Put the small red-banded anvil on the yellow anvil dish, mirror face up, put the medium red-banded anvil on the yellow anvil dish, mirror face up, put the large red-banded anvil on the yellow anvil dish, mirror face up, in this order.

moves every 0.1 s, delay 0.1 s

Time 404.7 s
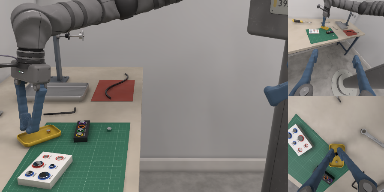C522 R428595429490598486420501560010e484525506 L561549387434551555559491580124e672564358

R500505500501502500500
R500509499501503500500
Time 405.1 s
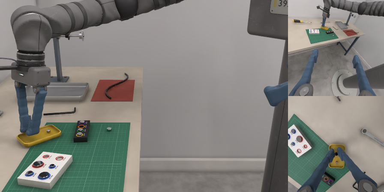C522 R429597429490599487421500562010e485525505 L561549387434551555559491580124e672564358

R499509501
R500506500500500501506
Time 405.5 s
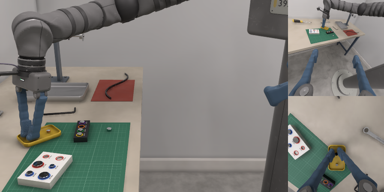C522 R428599429489598486422500562010e485527505 L561549387434551555559491580124e672564358

hold
hold
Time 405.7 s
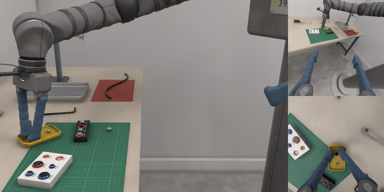C522 R428600429489598487422500562016e485527505 L561549387434551555559491580124e672564358

R500500500
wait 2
R500495500
R500489500500500500508
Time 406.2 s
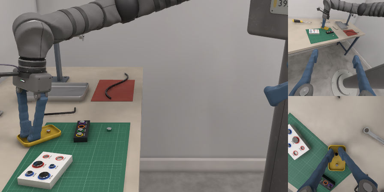C522 R428600429489598487422500562016e485527505 L561549387434551555559491580124e672564358

R501480498499500501500e498495505
R503474494497500502500
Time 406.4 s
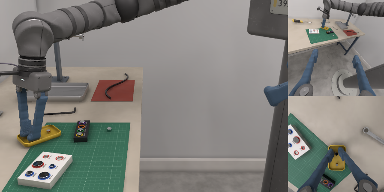C522 R428599429489598486422500562016e485527505 L561549387434551555559491580124e672564358

R510471482494499503500
R518473468492498505500
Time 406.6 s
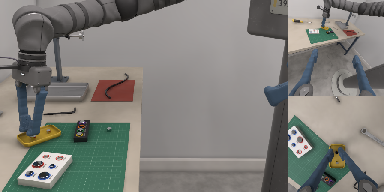C522 R429595429488598485422499562016e485526506 L561549387434551555559491580124e672564358

R525480458491498506500
R529487453490498507500
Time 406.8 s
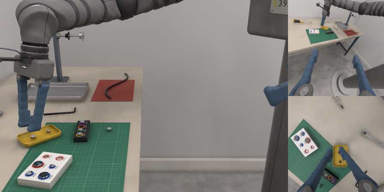C522 R431590424485597481421500562024e485525507 L561549387434551555559491580124e672564358

R531493450489498507500
R530498451489497507500
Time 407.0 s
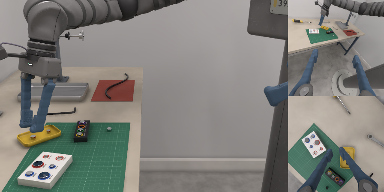C522 R435587416481595476421500561024e485526507 L561549387434551555559491580124e672564358

R525503458492498506500
R519507469494498504500
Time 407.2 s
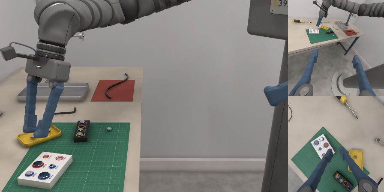C522 R440587408478593470420500560024e486529505 L561549387434551555559491580124e672564358

R512508481
R506507491
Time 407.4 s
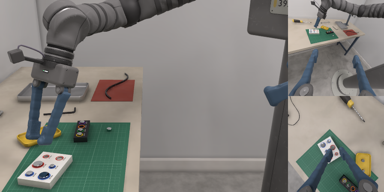C522 R444587401475591466419500559024e487531502 L561549387434551555559491580124e672564358

R502504496
R501503499
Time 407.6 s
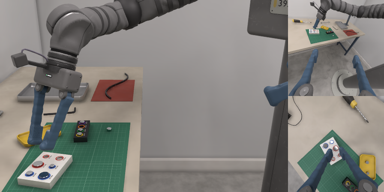C522 R445589399475590465419500558024e487532502 L561549387434551555559491580124e672564358

R500502500
hold
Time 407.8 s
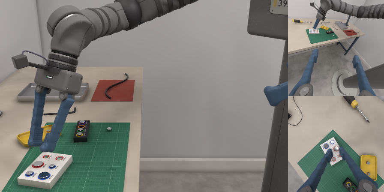C522 R445589399475590465419500558024e487532501 L561549387434551555559491580124e672564358

hold
hold
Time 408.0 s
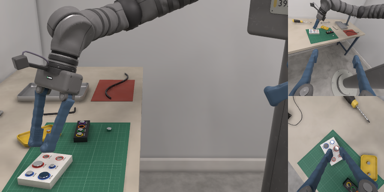C522 R445589399475590465419500558024e487533501 L561549387434551555559491580124e672564358

R498503498504500497500
R496506495508500495500
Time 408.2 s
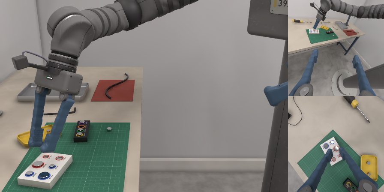C522 R445590399475590465419500558024e487533501 L561549387434551555559491580124e672564358

R494508491511500493500
R494509490512500492500
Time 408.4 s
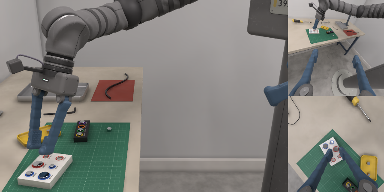C522 R444591398478593470419500558024e487531498 L561549387434551555559491580124e672564358

R495511492513501491500
R496512493513501492500
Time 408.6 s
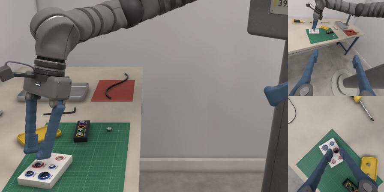C522 R443593397483596476419500558024e488529491 L561549387434551555559491580124e672564358

R498512496510500494500
R499511498
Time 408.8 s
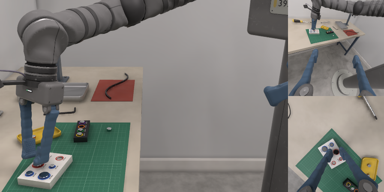C522 R442595395488598483419501559024e489526482 L561549387434551555559491580124e672564358

R499509500
R500507500
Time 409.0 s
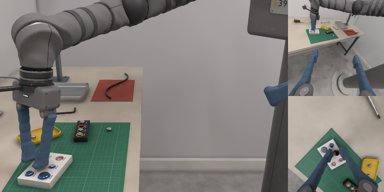C522 R442597395490599486419500558024e491525476 L561549387434551555559491580124e672564358

R500505500
R500504500500500501492
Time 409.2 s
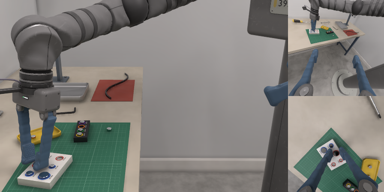C522 R442597395490599486419500558024e492525475 L561549387434551555559491580124e672564358

hold
hold
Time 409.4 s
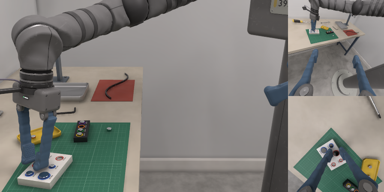C522 R442597395490599486419500558024e492525475 L561549387434551555559491580124e672564358

R500504500500500500490
R500504500500500500496
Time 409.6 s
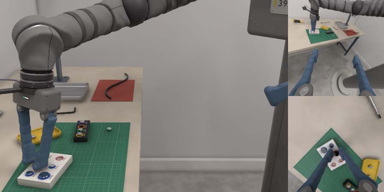C522 R442597395490599486419500558019e491525476 L561549387434551555559491580124e672564358

hold
R500503500
R500500500
R500497500
R500493500
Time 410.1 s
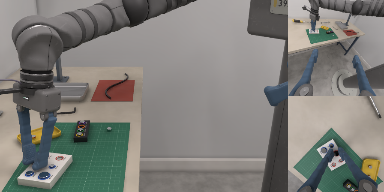C522 R442597395490599486419500558017e492525475 L561549387434551555559491580124e672564358

R500490500
R500491500
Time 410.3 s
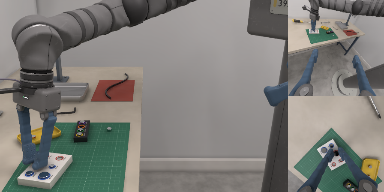C522 R442597395490599486419500558017e491525476 L561549387434551555559491580124e672564358

hold
hold
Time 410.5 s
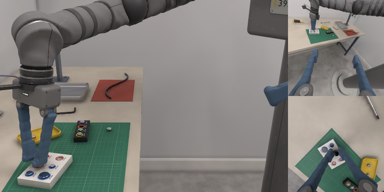C522 R442595395490599486419500558017e491524476 L561549387434551555559491580124e672564358

hold
hold
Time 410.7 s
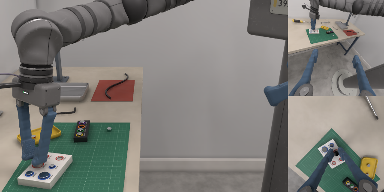C522 R442594395490599486419500558017e491524476 L561549387434551555559491580124e672564358

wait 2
R498495507
R495490516500501500500
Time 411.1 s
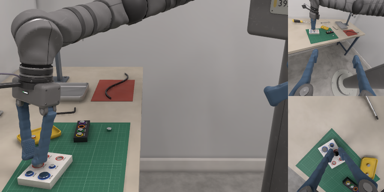C522 R442594395490599486419500558017e491524476 L561549387434551555559491580124e672564358

R491489530e488501533
R488491541499502500500
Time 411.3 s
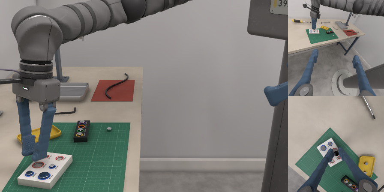C522 R441592398489598486419499559017e490524479 L561549387434551555559491580124e672564358

R485495551500502499500
R483498556500502499500
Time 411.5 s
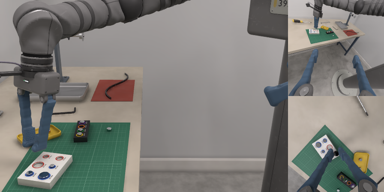C522 R440591405489598486420500560017e488524486 L561549387434551555559491580124e673564358

R483501558500502499500
R483503557500502500500
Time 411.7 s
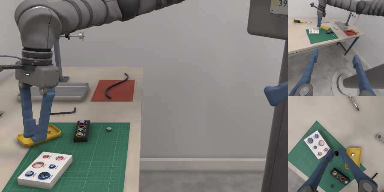C522 R438591413489598486420500560017e486524494 L561549387433551555559491580124e673564358

R486505549500502500500
R489507539
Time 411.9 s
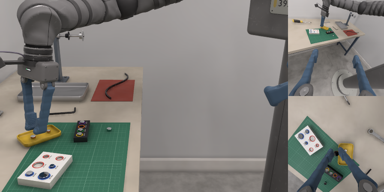C522 R434591425489598486421500562017e484525504 L561549387433551555559491580124e673564358

R493508525
R496509514
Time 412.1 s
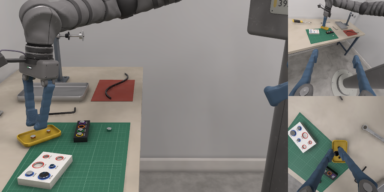C522 R433593431489598486422500562017e484525510 L561549387433551555559491580124e673564358

hold
R499505502
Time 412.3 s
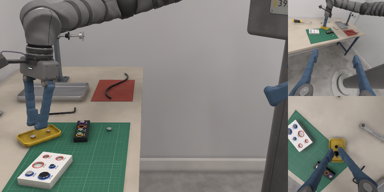C522 R432594433489598486422500562017e484525512 L561549387434551555559491580124e673564358

hold
R500501500
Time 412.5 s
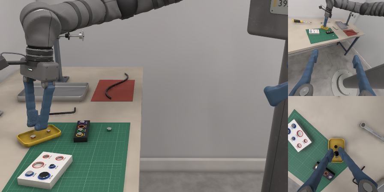C522 R432595433489598486422500562017e485526513 L561549387434551555559491580124e672564358

hold
hold
R500505500500499500500
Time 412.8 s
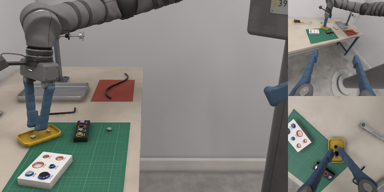C522 R432595433489598486422500562017e485526513 L561549387434551555559491580124e672564358

R500510501500498499500
R500513501
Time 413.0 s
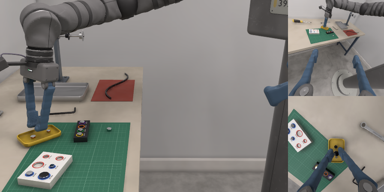C522 R432595433489598486421500562017e485526512 L561549387434551555559491580124e672564358

R500512500
R500509499
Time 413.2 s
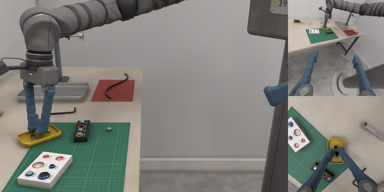C522 R432598434490599486421501561017e485527512 L561549387434551555559491580124e672564358

R500506500500500501506
hold
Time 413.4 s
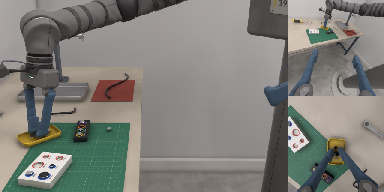C522 R432599433490599486421501561017e485527512 L561549387434551555559491580124e672564358

hold
hold
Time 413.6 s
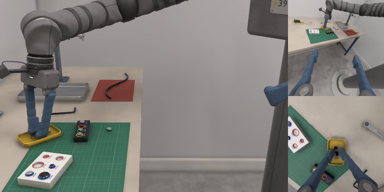C522 R432599433489598486421500561022e485528512 L561549387434551555559491580124e672564358

R500501500
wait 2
R500494500
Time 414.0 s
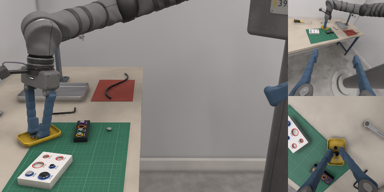C522 R432600434489598486421500561023e485528512 L561549387434551555559491580124e672564358

R500487500500500500516
R502478501498503501500
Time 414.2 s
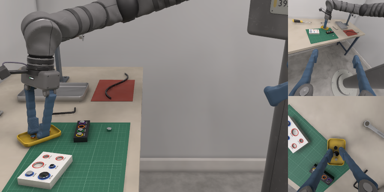C522 R432600434489598486421500561023e485528512 L561549387434551555559491580124e672564358

R504472502496506503540
R509464505494509506540
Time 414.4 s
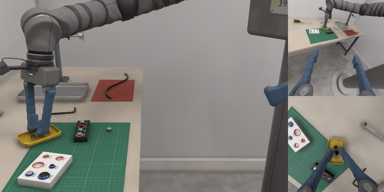C522 R432597434489598486421500561023e485526513 L561549387434551555559491580124e672564358

R515458509492512507540e501494539
R521457513491513508540
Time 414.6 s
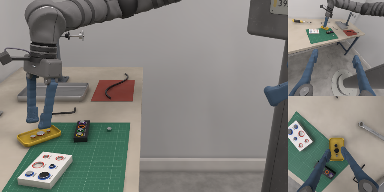C522 R433593434486598484423500564036e485525518 L561549387434551555559491580124e672564358

R524459515491514507540
R522466513492512506540
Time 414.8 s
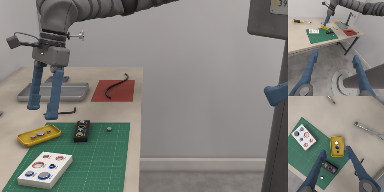C522 R437584436479596480429499571082e485524525 L561549387434551555559491580124e673564358

R518475510494509505518
R511486506
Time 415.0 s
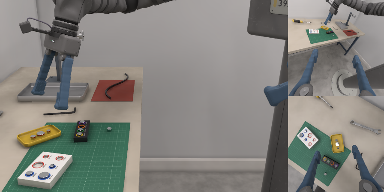C522 R441577438473593477435500576122e486523532 L561549387434551555559491580124e672564358

R505494503
hold
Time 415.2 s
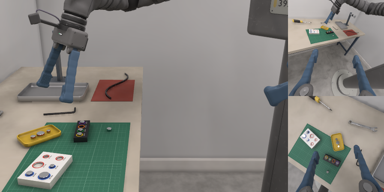C522 R443574440469592476438500579124e487522535 L561549387434551555559491580124e672564358

hold
hold
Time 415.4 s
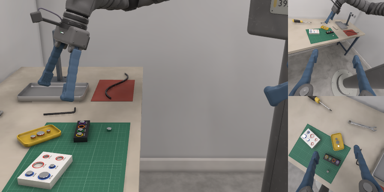C522 R444573440469592476439500579124e487522535 L561549387434551555559491580124e672564358

hold
hold
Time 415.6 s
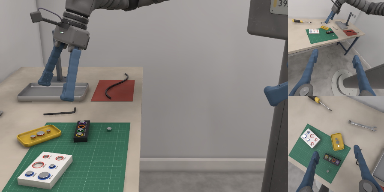C522 R443573440469592476438500579124e487522535 L561549387434551555559491580124e672564358

hold
hold
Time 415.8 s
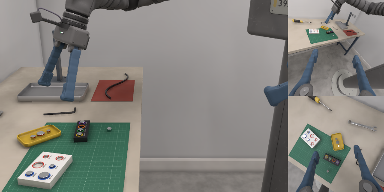C522 R443573440469592476438500579124e487522535 L561549387434551555559491580124e672564358

hold
hold
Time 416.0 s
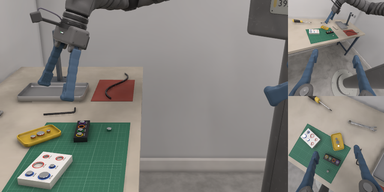C522 R444573440469592476438500579124e487522535 L561549387434551555559491580124e672564358

done
